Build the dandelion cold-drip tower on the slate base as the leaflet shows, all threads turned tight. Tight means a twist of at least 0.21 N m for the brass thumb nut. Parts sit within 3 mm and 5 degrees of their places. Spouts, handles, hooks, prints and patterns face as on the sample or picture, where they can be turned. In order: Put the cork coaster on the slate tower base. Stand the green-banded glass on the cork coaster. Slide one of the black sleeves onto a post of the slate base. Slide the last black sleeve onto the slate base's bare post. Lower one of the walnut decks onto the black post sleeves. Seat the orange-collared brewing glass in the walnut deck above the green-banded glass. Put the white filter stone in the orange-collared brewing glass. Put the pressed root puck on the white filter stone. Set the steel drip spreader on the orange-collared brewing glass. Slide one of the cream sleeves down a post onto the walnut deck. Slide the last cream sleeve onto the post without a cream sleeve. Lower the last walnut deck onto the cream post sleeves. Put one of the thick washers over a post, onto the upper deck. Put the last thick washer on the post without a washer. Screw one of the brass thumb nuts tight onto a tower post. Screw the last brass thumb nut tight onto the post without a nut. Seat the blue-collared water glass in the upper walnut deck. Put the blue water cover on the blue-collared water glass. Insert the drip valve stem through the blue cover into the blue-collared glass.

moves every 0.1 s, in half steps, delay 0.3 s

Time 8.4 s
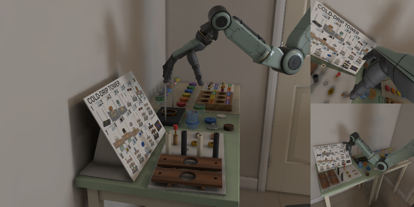C518 R525570538500600500408500540115t519487648i527625649m505626650r484626645e626554552

hold
B500500502
B500500508
B500500517
B500500526
R500500496 B500500534
B500500541
B500500547
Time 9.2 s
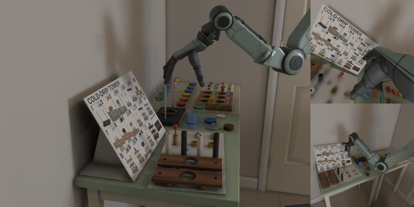C518 R525570532500600500407500537115t519487648i527625649m505626650r484626645e626554550

B500500552
B500500557
B500500560
R501500498 B500500563
B500500565
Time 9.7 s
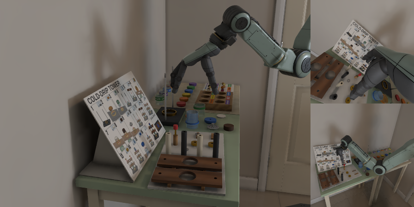C518 R533570502500600500402500520115t519487648i527625649m505626650r484626645e629554537

B500500566
B500500565
B500500563
B500500560
B500500556
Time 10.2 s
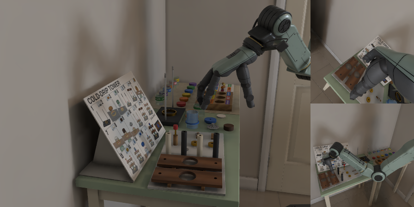C518 R553570462500600500400500496115t519487648i527625649m505626650r484626645e637554520

B500500551
B500500545
R500500503 B500500539
B500500532
B500500524
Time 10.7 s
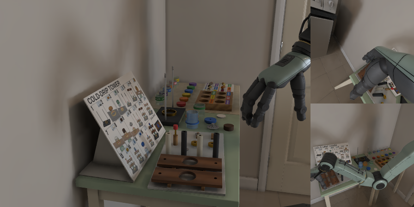C518 R578570432500600500403500474115t519487648i527625649m505626650r484626645e647554507

R499498501 B500500516
R497498503 B500500507
B505500501
R499500501 B516500499
B529500500
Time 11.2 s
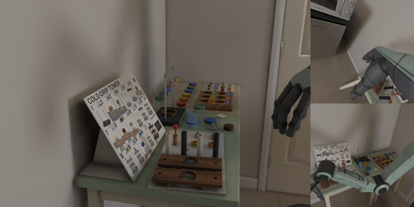C518 R591570421500600500406500465115t519487648i527625649m505626650r484626645e654554501

B541500500
B548500499
B550500499
B546500500
B539500500
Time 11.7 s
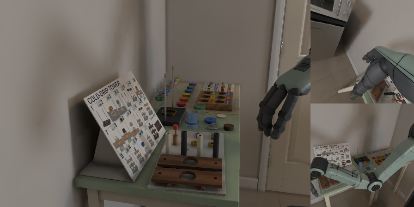C518 R577570416500600500406500465115t519487648i527625649m505626650r484626645e643554497

B528500500
B515500500
hold
hold
hold
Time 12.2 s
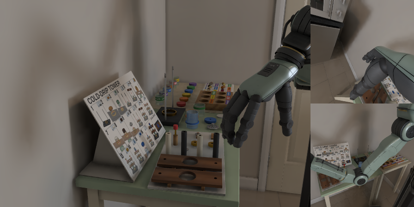C518 R557570408501600500406501465115t519487648i527625649m505626650r484626645e621554489

hold
hold
E497500
E480499
E451498
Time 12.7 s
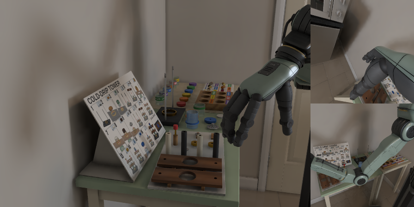C518 R557570409500600500406500465115t519487648i527625649m505626650r484626645e621554489

E417496
E389495
E372494
E371494
E387495
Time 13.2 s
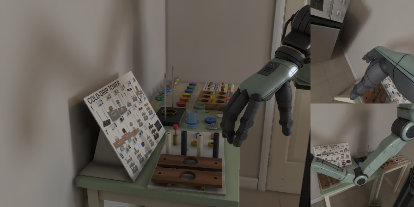C518 R557570409500600500406500465115t519487648i527625649m505626650r484626645e621554489

E416496
E451497
hold
hold
hold
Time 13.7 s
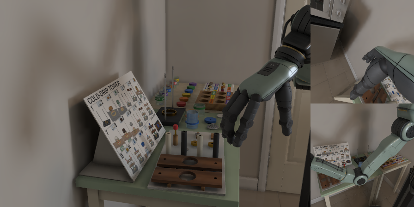C518 R557570409500600500406500465115t519487648i527625649m505626650r484626645e621554489

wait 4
Ri501500500r500496501
Ri502500500m501500500r500473498
Ri503500500m502500500r501433476
Rm503500500r502430446
Rr503456440
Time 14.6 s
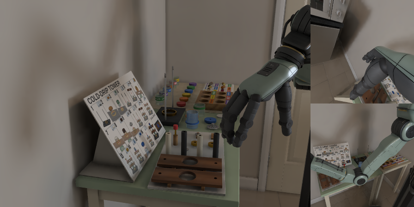C518 R557570409500600500406500465115t519487648i527625649m505626650r484625646e621554489

Rr502488459
Rr501501486
Rr500500495
R498498508t500502501i500495501m500498500
R491490534500498500500t500506501i500492501m500494500
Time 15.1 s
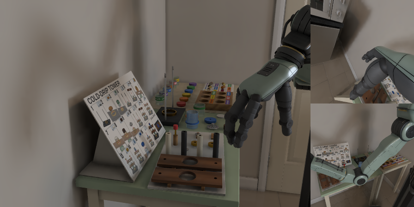C518 R557570409500600500406500465115t519487647i530625649m508626650r486548585e621554489

R483486565t500509501i500489500m500491500
R476486587500498500500t500511501i500490500m500489500
R474490599500496500500t500509501i500490500m500489500
R472490601t500506500i500490500m500489500
R474490599502496500500t500504499i500489500m500489500
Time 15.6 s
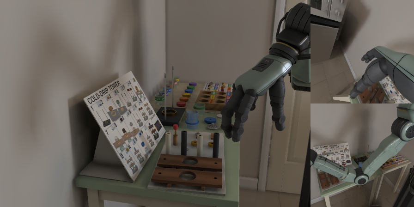C518 R555568416500600500407500464108t520491648i530616650m508620650r486548580e620557493

R474490599t500503498i500489500m500489500
R472490601502496500500t500506499i500490500m500489500
R470490601t500508500i500495500m500495500
R472490601502498500500t500510500i500497500m500495500
R472490599502496500500t500511500m500496500
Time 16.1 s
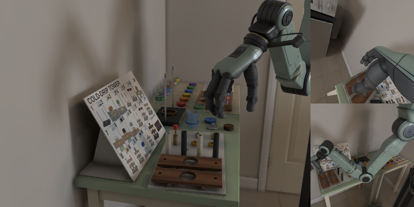C518 R548565443500600500408499461079t520503649i530599650m508602650r486548580e619563508

R470490599t500501500i500498500m500498500
R470492599502498500500t500508499i500494499m500494499r500501498
R470490599500496500500t500501500i501500500m500499500r500501500
R468490601500496500500t500501500i500501500r500500501
R468492599502498500500t500501500i500503500
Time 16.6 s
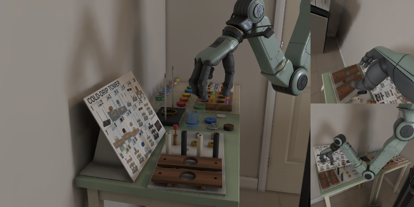C518 R540562471499600500409499458059t520516649i530593650m508594650r486548580e617566521

R468492599502498502500i500501500
R466492600502496502500
R466494598502496500500
R464496598502496500500
R464496598
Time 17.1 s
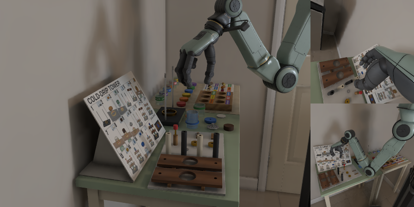C518 R531560499498600500411499455055t520518649i530592650m508592650r486548580e613566532

R464496598500498500500
R462498598500496502500
R460502598
R460502598502498500500
R458506596502496500500
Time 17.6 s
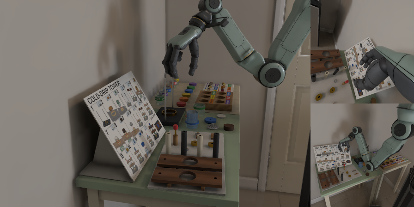C518 R522558526498600500413499451054t520519648i531593650m508592650r486548580e606564543

R456510594
R456512592500498502500
R454516590500496502500
R452522590502496500500
R448530586502498500500
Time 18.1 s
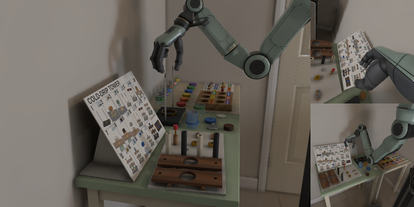C518 R510560553498600500414498448054t520519648i531593650m508592650r486548580e598558556

R447536580500498502500
R445544576500496502500
R447550570502496500500
R450556556
R456560546502498502500
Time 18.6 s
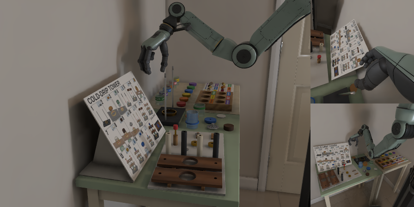C518 R496567578498600499416498445054t520519648i531593650m508592650r486548580e590550568

R462564536
R467568525500498500500
R475566519
R484560511
R492546502502500502500
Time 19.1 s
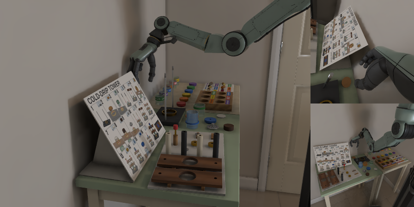C518 R484583593499600499418499443054t520519648i531593650m508592650r486548580e582539576

R498524498
hold
hold
R500502498
R500512500e500514500
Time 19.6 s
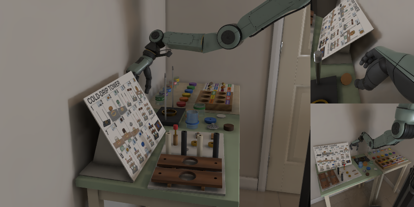C518 R480596596500600499418499442054t520519648i531593650m508592650r486548580e578533579

R500526500e500530500
R500540500e500540500
R498550500e500540500
R500552500e500540500
R500544498e500540500
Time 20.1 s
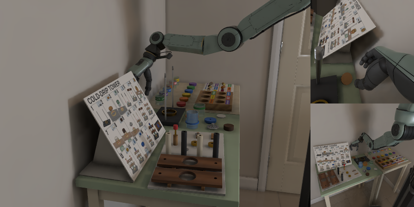C518 R480599596499600499418499442054t520519648i531593650m508592650r486548580e578536579

R500540498e500540500
R500538500e500542500
R500538500e502544500
R500538500e502544500
R500532500e502544500
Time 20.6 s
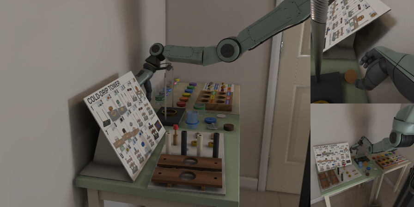C518 R480611596499600499418499442054t520519648i531593650m508592650r486548580e578547579

R500516500e502530500
Re500510500
hold
R502502500
hold
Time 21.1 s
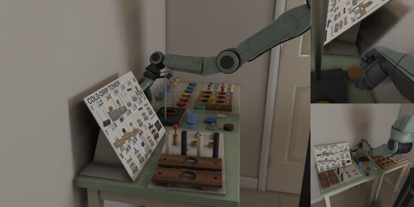C518 R480621596499600499418499442054t520519648i531593650m508592650r486548580e578559579

hold
R504508496
R510518490500498502500
R510526490
R504530494
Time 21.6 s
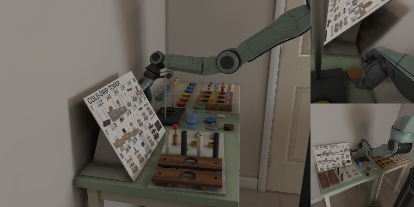C518 R480621596499600499418499442054t520519648i531593650m508592650r486548580e578559579

R500522498
R500510500
hold
hold
hold
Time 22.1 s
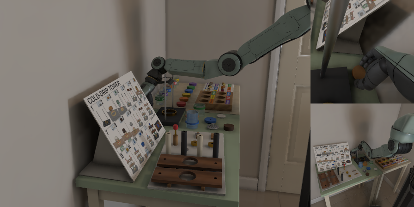C518 R481627594499600499419498441054t520519648i531593650m508592650r486548580e579561578

Rt500504500i500496500m500496500
Rt500505500i500495500m500495500
Ri500495500m500495500
Rt500499500i500501500m500495500
Rt500503500i500499500m500498500r500500499
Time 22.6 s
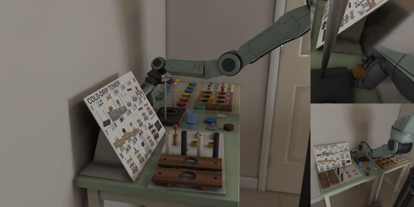C518 R481628595499600499419498441051t520521648i531591650m508590650r486548580e579561578

Rt500506499i500498499m500498499r500500497
Rt500508499i500496499m500498499r500500496
Rt500507499
Rt500506499i500498500m500497499r500500496
Rt500505499i499498500m500497499
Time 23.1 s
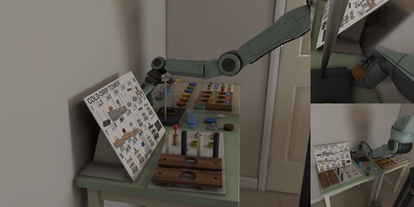C518 R481627595499600499419498441044t520524648i531587649m508587650r486548578e579561578

Rt501506499m500496499r500500497
Rt501507499i500498500r500501497
R500500500i500498500m500495498
Rt501508499i500497500r500501498
Rt501509498m500494498r500501498
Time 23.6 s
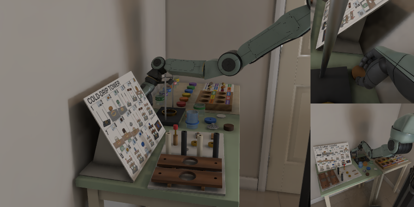C518 R481627595499600499419499441038t520528648i530584649m508587650r486548573e579561578

Rt501510498r500501498
Rt501511498i499496499m500493498r500501498
Rr500501498
hold
Rr500501499
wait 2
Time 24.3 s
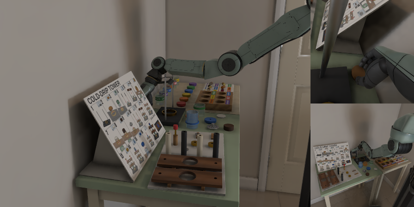C518 R481627595499600499419498441037t520529648i530584649m508587649r486551568e579561578

R500498500
R500488500e500484500
R500472500e500468500
R500460500e498458500
R500452498e500460498
R500446498e500462498
R500452500e500460500
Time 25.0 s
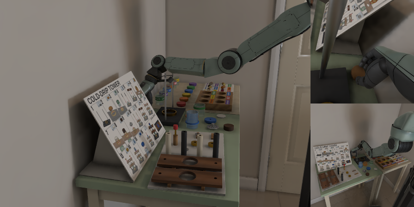C518 R481624595499600499419498441037t520529648i530584649m508587649r486552568e579557578

R500460500e500458500
R500462500e500458500
R500460500e500460500
R500460500e500460500
R502460500e500460500
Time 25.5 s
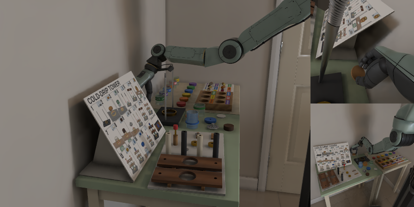C518 R481611595499600499419498441037t520529648i530584649m508587649r486552568e579546578

R502460500e500458500
R500460500e500458500
R500460500e498458500
R500458500e500458500
R500464500e498458500
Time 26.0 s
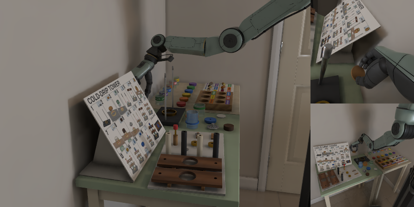C518 R481600595499600499419498441037t520529648i530584649m508587649r486552568e580535578

R500476498e498460500
R500488498
R500496500
hold
hold
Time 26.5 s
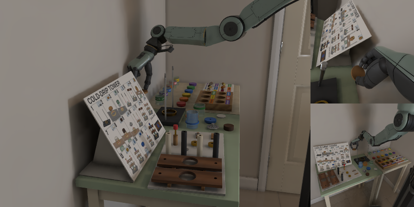C518 R481590595499600499419498441037t520529648i530584649m508587649r486552568e579524578

hold
R504494502500502500500
R508488504500504500500
R516490505500508500500
R528498509500512500500
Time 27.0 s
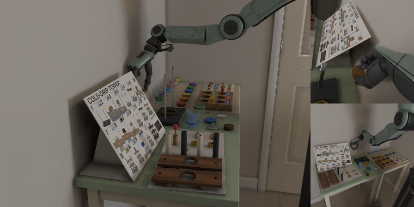C518 R481590595499600499419498441037t520529648i530584649m508587649r486552568e579523578

R547512516500516500500
R563524523500522498500
R571536527500528498500
R573546529500530500500
R571556527500530500500
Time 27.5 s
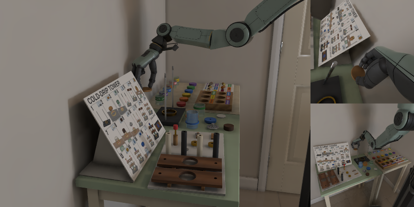C518 R488589597498600499414498449037t520529648i530584649m508587649r486552568e588532576

R565562525500528500500
R555566522502526498500
R545568516502524498500
R528558511500518500500
R514544505500512500500
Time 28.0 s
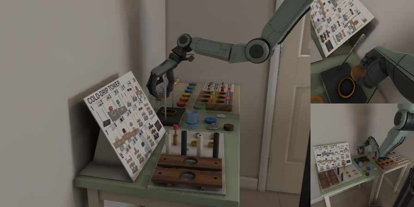C518 R507603605498600499403498475037t520529648i530584649m508587649r486552568e607547570

R504524502
R502508498502502500500
R500500498
hold
R500498500
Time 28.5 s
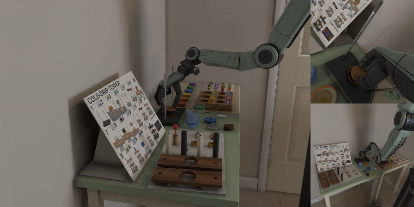C518 R514616607499600500401499490037t520529648i530584649m508587649r486552568e614551566

hold
R500502500
R500506500498500498500
R502510500
R502510502
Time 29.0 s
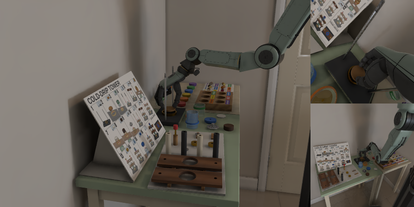C518 R514616607499600500401499490037t520529648i530584649m508587649r486552568e614552566

R500510500
R498510500
R500508500
hold
hold
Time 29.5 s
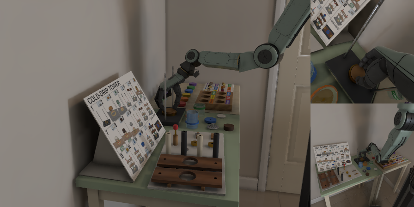C518 R514619607500600499401500490037t520529648i530584649m508587649r486552568e614551567

Rt501510498i500497499m500494498
Rt501504499i500501500m500499499r500499502
Rt500492500i501510500m500507500r500499506
Rt500483501i501516501m500513501r500497510
Rt499482501m500513501r500498509
Rr500499506
Rt500496500r500500503
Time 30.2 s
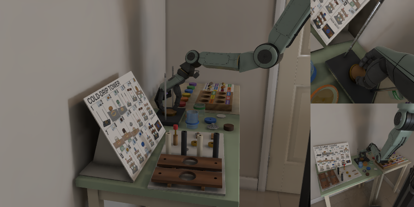C518 R514620607500600499401500490039t520529648i530586649m508588649r486551570e614551567

hold
hold
hold
R500496498
R502478496
R510460492500502500500
